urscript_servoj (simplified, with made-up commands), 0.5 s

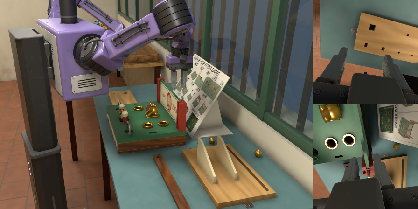R joints 142 52 41 126 -42 -84 5, 406 -208 239, 0 1 -100, 97 -26 0, 30. L joints 165 49 -6 123 -47 -61 31, 401 369 171, 0 0 -100, -20 -98 0, 69. Torso joints 787. Base. Camera -274 -1202 653, 46 80 -38, 86 -50 0
right: servoj([2.4860, 0.9063, 0.7235, 2.1913, -0.7372, -1.4651, 0.0955])
right: rq_move(174)
left: servoj([2.8840, 0.8618, -0.1042, 2.1397, -0.8187, -1.0562, 0.5459])
left: rq_move(68)
set_torso([0.787])
set_base([0.000, 0.000, 0.0000])

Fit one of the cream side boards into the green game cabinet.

right: servoj([2.7707, 1.5523, 0.5078, 2.2622, -0.7762, -2.0459, 0.0719])
right: rq_move(166)
left: servoj([2.8862, 0.8607, -0.1039, 2.1394, -0.8164, -1.0588, 0.5460])
set_torso([0.786])
